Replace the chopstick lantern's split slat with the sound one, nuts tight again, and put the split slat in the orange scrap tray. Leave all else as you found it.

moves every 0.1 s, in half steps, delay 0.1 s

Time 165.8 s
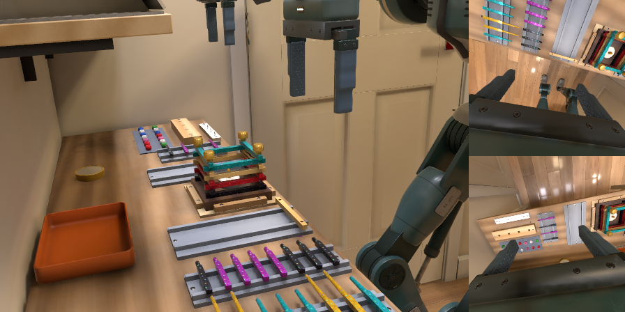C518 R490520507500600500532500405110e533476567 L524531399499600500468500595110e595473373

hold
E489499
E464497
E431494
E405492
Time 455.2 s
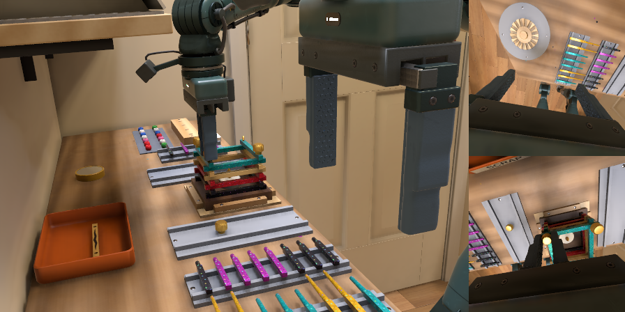C518 R485557428500600500483500599017e530491486 L519531326499600500472500596110e589473297

R500500500500624500500e499488496
R500500500500624500500
R500500500500624500500
R500500500500624500500
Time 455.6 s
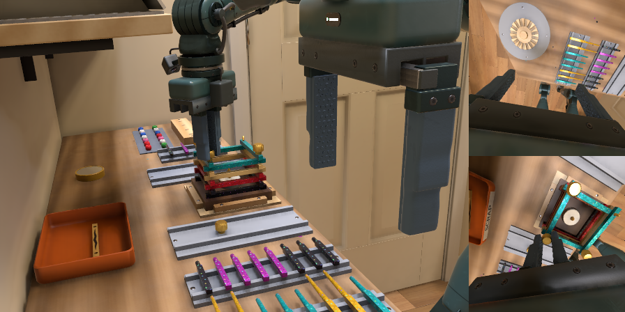C518 R485557428500600500567500574017e530489485 L519531326499600500472500596110e589473297

R500500500500624500500
R500500500500608500510
R500500500500524500500
R500500500500432500500
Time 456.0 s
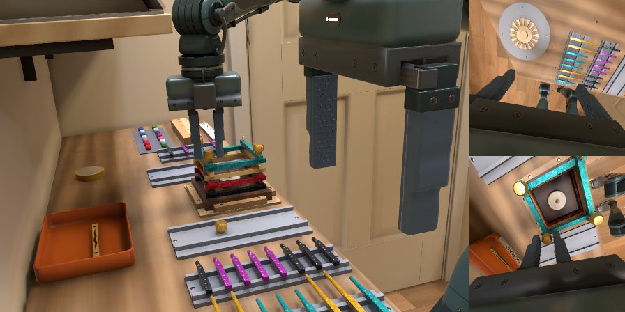C518 R485557428500600500600500505027e530489485 L519531326499600500472500596110e589473297

R500500500500386500500
R500500500500378500500
R500500500500376500500
R500500500500378500500e500496498
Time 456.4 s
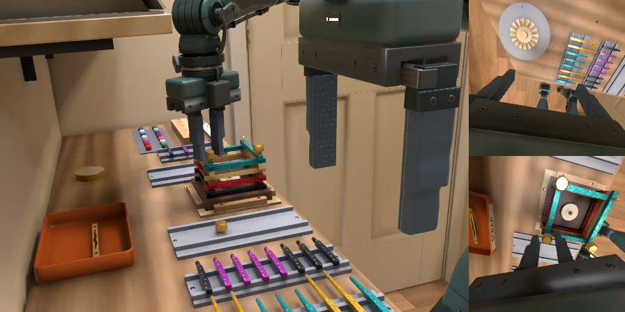C518 R485557428500600500567500574027e530490486 L519531326499600500472500596110e589473297

R500500500500376500500
R500500500500376500500
R500500500500376500500
R500500500500376500500
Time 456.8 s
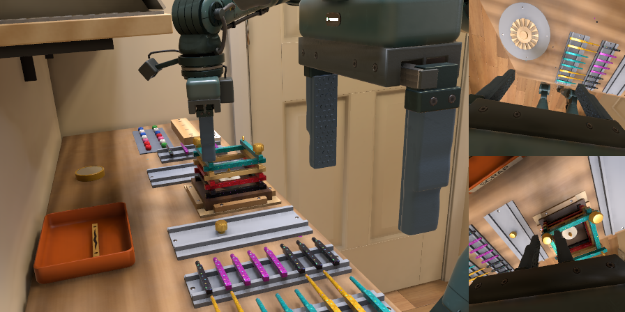C518 R485557428500600500484500599027e530490486 L519531326499600500472500596110e589473297

R500500500500376500500
R500500500500378500500
R500500500500376500500
R500500500500378500500
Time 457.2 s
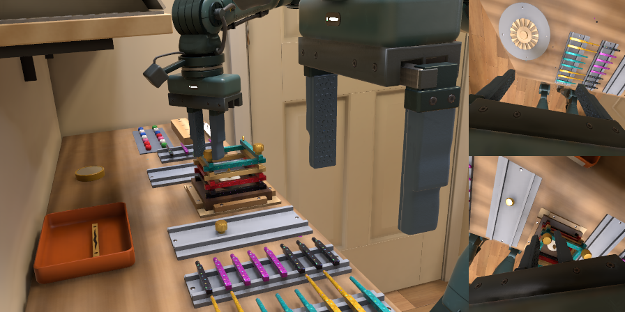C518 R485557428500600500413500549027e530492486 L519531326499600500472500596110e589473297

R500502500500378500500e500500500
R500500500500378500500
R500500500500378500500
R500500500500376500500
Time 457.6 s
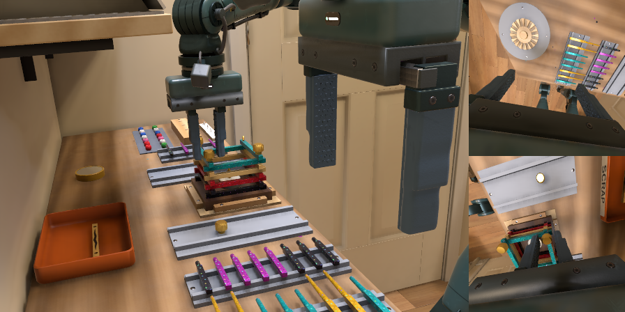C518 R485557428500600500407500463027e530492486 L519531326499600500472500596110e589473297

R500500500500376500500
R500500500500378500500
R500500502500378500500e500496500
R500500502500376500500
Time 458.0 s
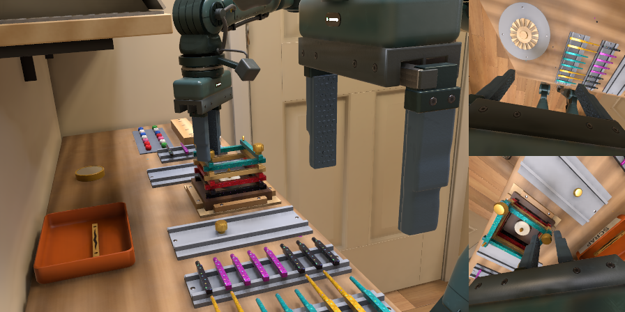C518 R485558428500600500471500404027e531494486 L519531326499600500472500596110e589473297

R500500500500378500500
R500500498502384500484
R500500500502422500500
R500500500500464500500
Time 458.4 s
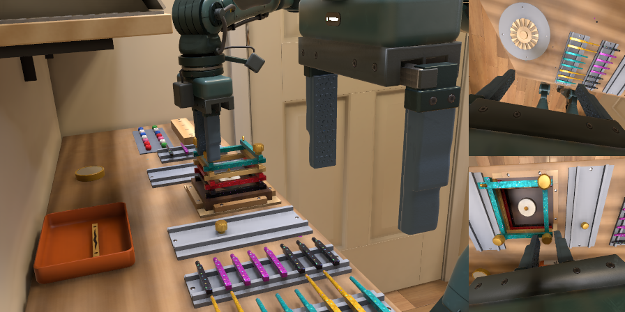C518 R485557428500600500552500415023e531494486 L519531326499600500472500596110e589473297

hold
hold
R500500500500500500493
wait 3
R500500500500550500500
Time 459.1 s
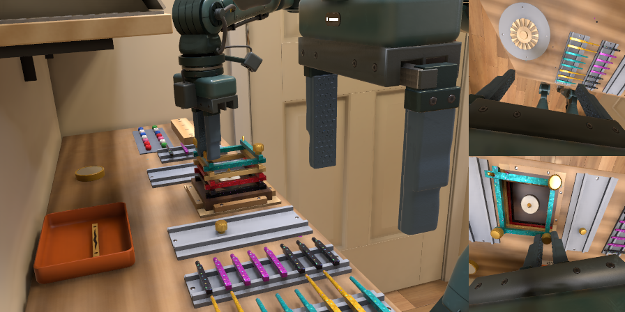C518 R485557428500600500559500419017e531494486 L519531326499600500472500596110e589473297

R500500500500600500500
R500500500500622500500
R500500500500624500500e500492498
R500500500500624500500
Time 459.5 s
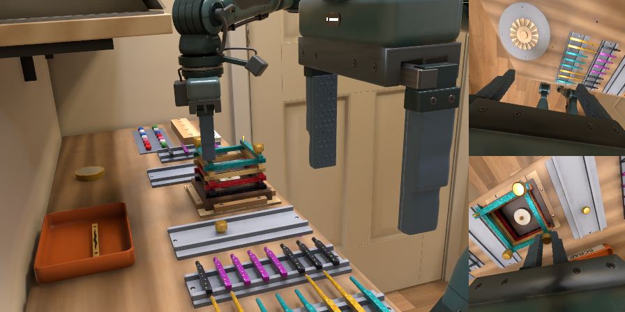C518 R485557428500600500495500400017e531494486 L519531326499600500472500596110e589473297

R500500500500626500500
R500500500500624500500
R500500500500624500500
R500500500500626500500e500492498
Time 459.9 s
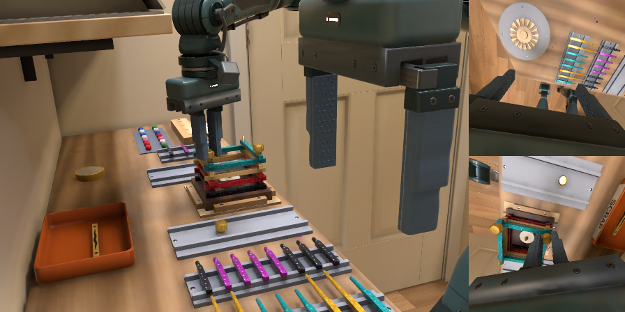C518 R485557428500600500419500442017e530493486 L519531326499600500472500596110e589473297

R500500500500626500500
R500500500500624500500
R500500500500624500500
R500500500500622500500
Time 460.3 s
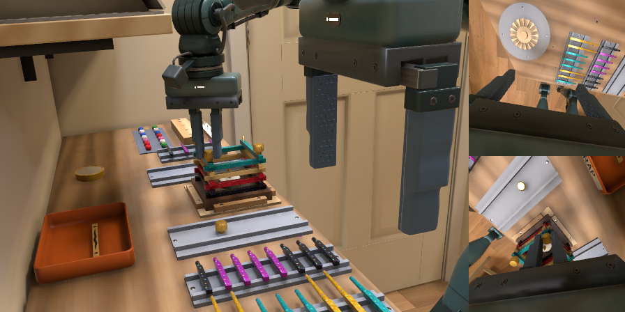C518 R485557428500600500404500528017e530492486 L519531326499600500472500596110e589473297

R500500500500624500500
R500500500500624500500e500492498
R500500500500624500500
R500500500500624500500
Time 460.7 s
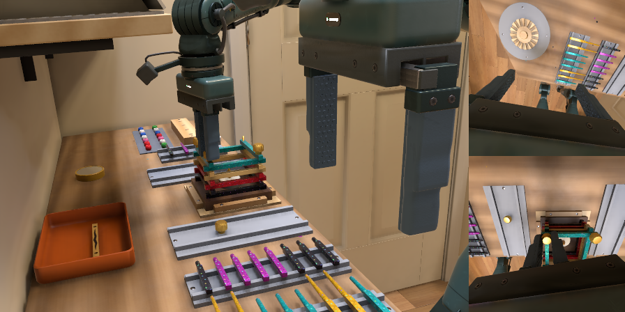C518 R485558428500600500462500593017e530491486 L519531326499600500472500596110e589473297

R500500500500624500500
R500500500500624500500
R500500500500624500500
R500500500500624500500e499488496
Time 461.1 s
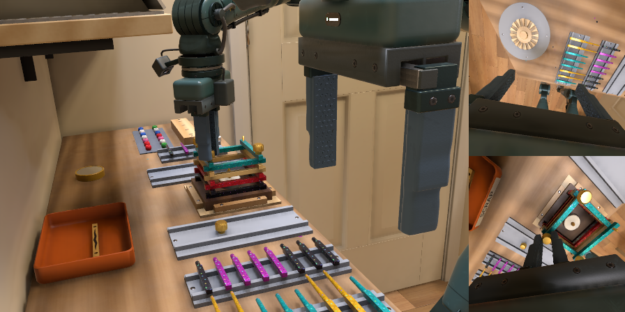C518 R485558428500600500549500587017e530491486 L519531326499600500472500596110e589473297

R500500500500624500500
R500500500500624500500
R500500500500608500510
R500500500500526500500
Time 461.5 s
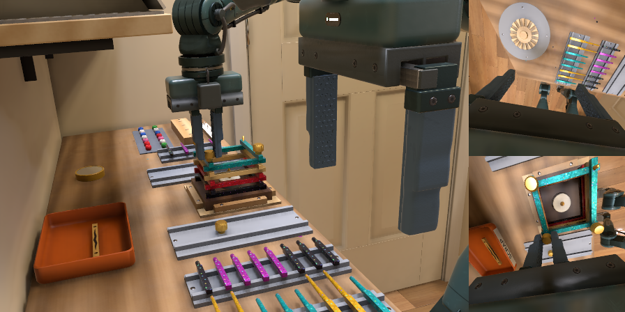C518 R485558428500600500599500517017e530489485 L519531326499600500472500596110e589473297

R500500500500434500500
R500500502502386500500
R500500502502376500500
R500500500500376500500
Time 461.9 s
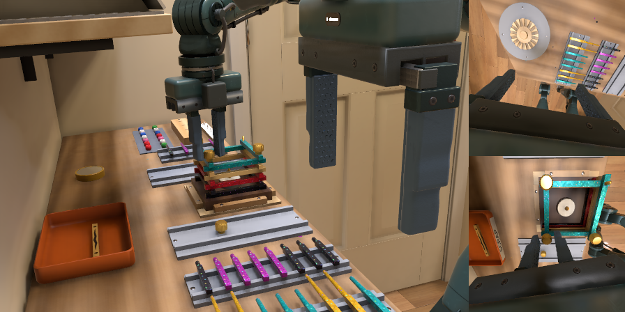C518 R485557428500600501582500558027e530490485 L519531326499600500472500596110e589473297

R500502500500378500500
R500502500500376500500e500500500
R500500498500376500500
R500498498500376500500
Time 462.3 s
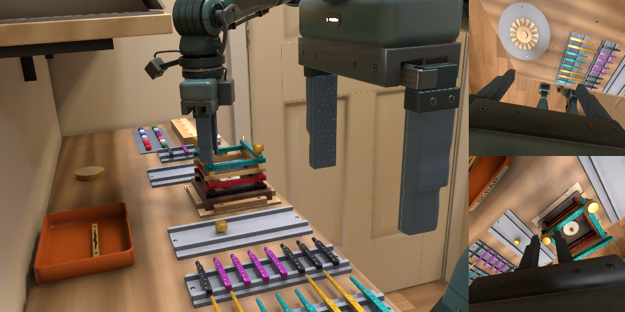C518 R485558428500600500506500600027e530491486 L519531326499600500472500596110e589473297

R500500500500376500500
R500500502500376498500
R500500500500376498500
R500500500500378500500
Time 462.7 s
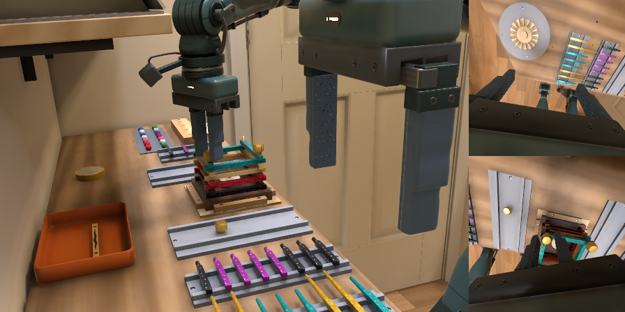C518 R485558428500600500425500567027e530492486 L519531326499600500472500596110e589473297

R500500500500378500500e500500500
R500500500500378500500
R500500500500376500500
R500502500500378500500
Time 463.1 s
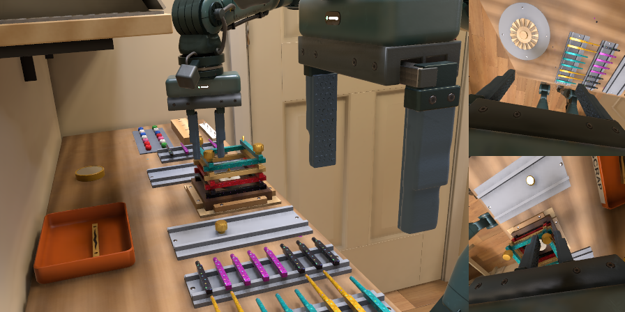C518 R485558428500600500401500484027e530492486 L519531326499600500472500596110e589473297

R500500500500378500500
R500500500500378500500
R500500500500376500500e500496498
R500500500500376498500
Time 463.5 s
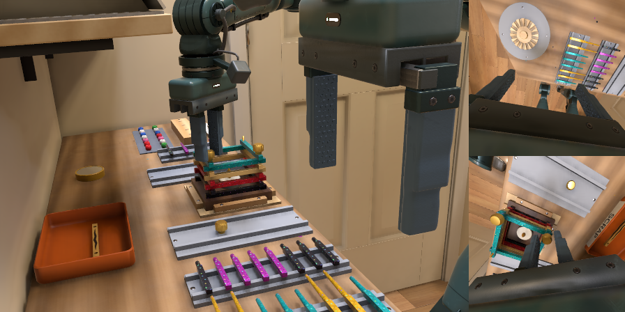C518 R485558428500600500451500413027e530494486 L519531326499600500472500596110e589473297

R500498500500378498500
R500500500500376500500
R500502500500384500482
R500500500500422500500
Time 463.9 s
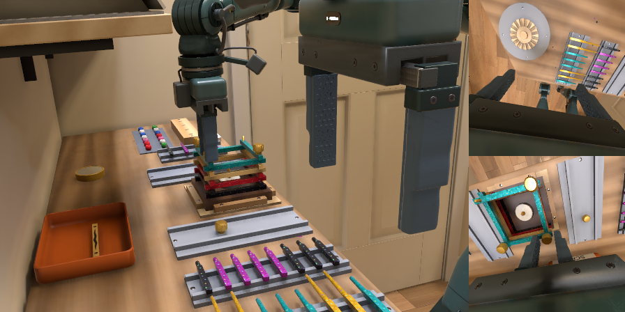C518 R485558428500600500537500407027e530494486 L519531326499600500472500596110e589473297

R500500500500466500500
R500500500500490500500
hold
hold
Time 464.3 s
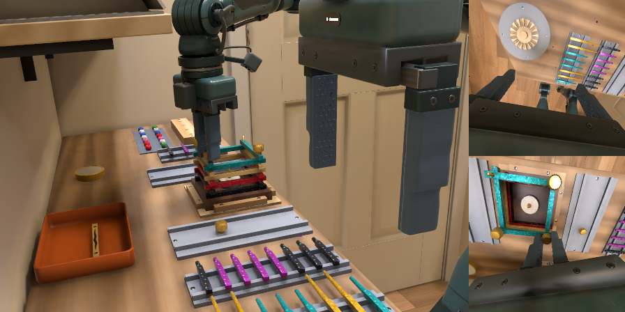C518 R485558428500600500559500419017e530494486 L519531326499600500472500596110e589473297

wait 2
R500500500500548500500
R500500500500596500500e500494500
R500500500500616500500
R500500500500616500500
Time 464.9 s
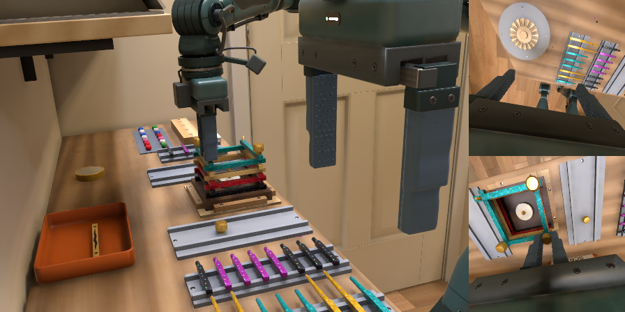C518 R485558428500600500519500402017e530494486 L519531326499600500472500596110e589473297

R500500500500618500500
R500500500500618500500
R500500500500618500500e500490498
R500500500500618500500
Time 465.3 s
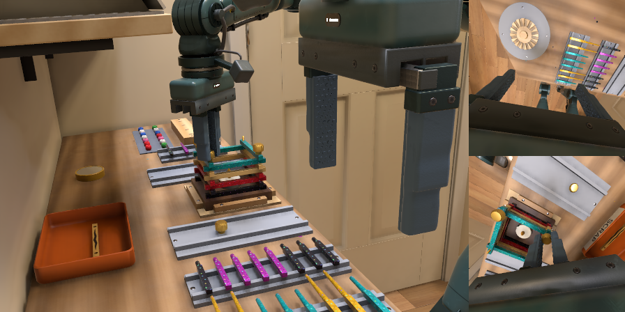C518 R485558428500600500438500421017e530494486 L519531326499600500472500596110e589473297

R500500500500616500500
R500500500500618500500
R500500500500618500500
R500500500500618500500
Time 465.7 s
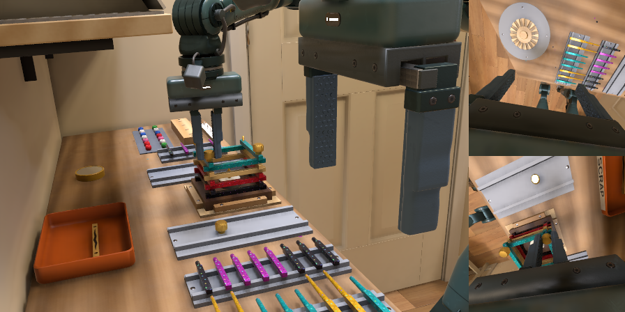C518 R485558428500600500400500495017e530492486 L519531326499600500472500596110e589473297

R500500500500616500500
R500500500500618500500
R500500500500618500500e500494498
R500500500500618500500
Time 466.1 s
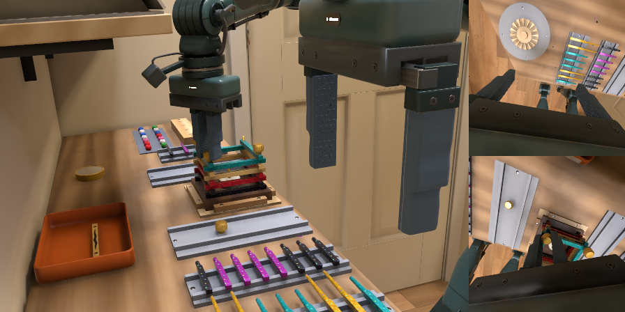C518 R485558428500600500430500572017e530492486 L519531326499600500472500596110e589473297

R500500500500616500500
R500500500500618500500
R500500500500620500500e499490496
R500500500500620500500
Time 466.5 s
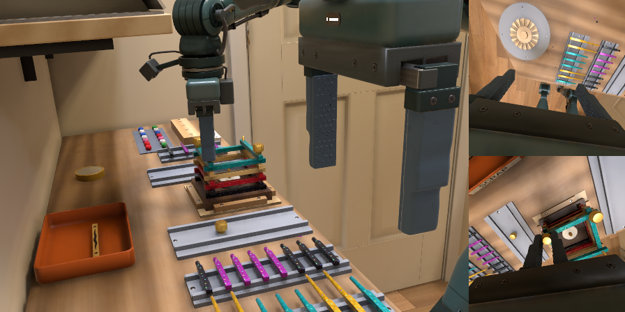C518 R485558428500600500508500600017e530491486 L519531326499600500472500596110e589473297

R500500500500618500500
R500500500500618500500
R500500500500618500500
R500500500500614500500
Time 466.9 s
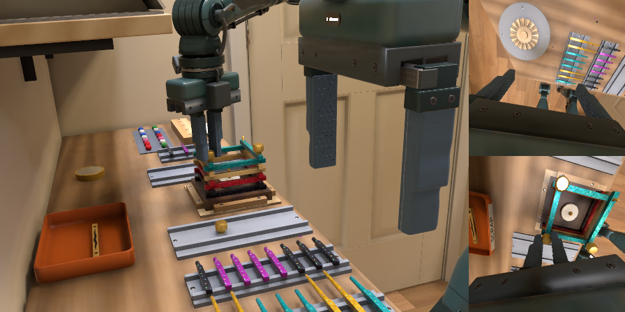C518 R485558428500600500581500559017e530490485 L519531326499600500472500596110e589473297

R500500500500594500500
R500500500500570500500
R500500500500538500500
R500500500500514500500
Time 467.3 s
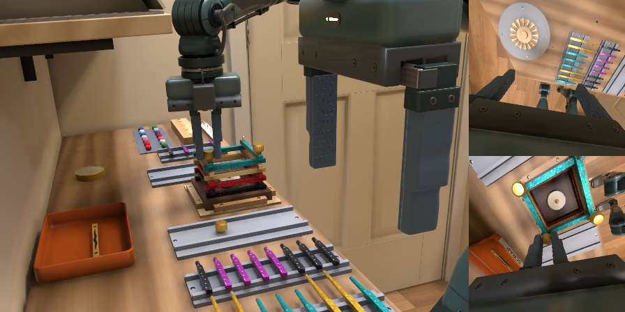C518 R485558428500600500600500503017e530490485 L519531326499600500472500596110e589473297

hold
hold
R500500500500500500510
hold
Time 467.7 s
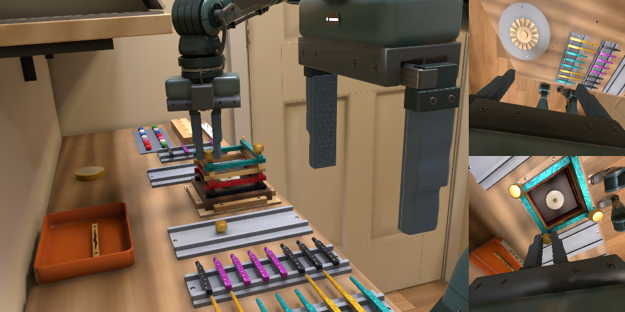C518 R485558428500600500600500500017e530490485 L519531326499600500472500596110e589473297

hold
hold
R500496500
R500478500
R501460494500494500500
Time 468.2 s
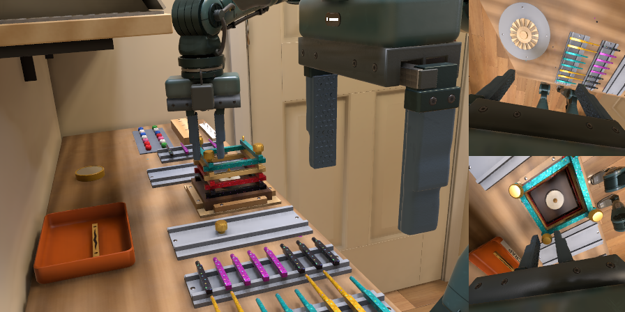C518 R485558428500600500600500500027e530490485 L519531326499600500472500596110e589473297

R504458471500458500500e496478478
R512470445500420500500e493482463
R512484428500400500500
R513496422500396500500
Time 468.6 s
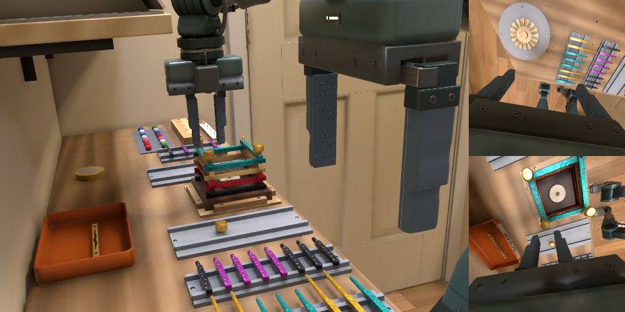C518 R486550422500600500596500529027e530486481 L519531326499600500472500596110e589473297

R514510424500396500500
R513522430500396500500
R509546453500396500500
R504566479498398500500
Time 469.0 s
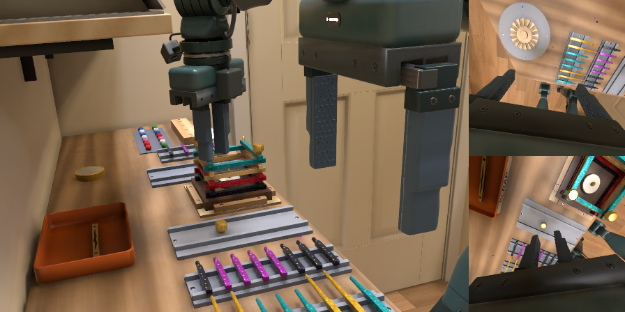C518 R489552406500600500550500587027e528488469 L519531326499600500472500596110e589473297

R501576496498400500500
R500572500500410500500
R500558500500444500500
R500542500
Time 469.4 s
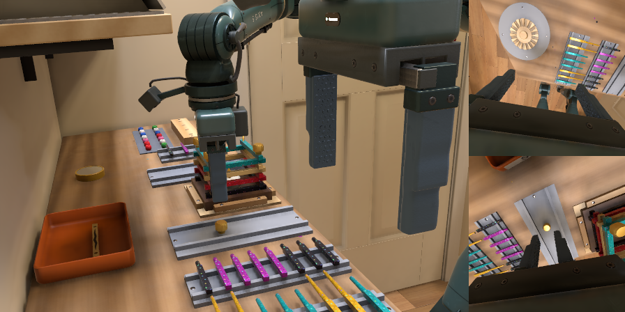C518 R489566404500600500482500598027e527496466 L519531326499600500472500596110e589473297

R500520500
R500506500500500500500
hold
hold
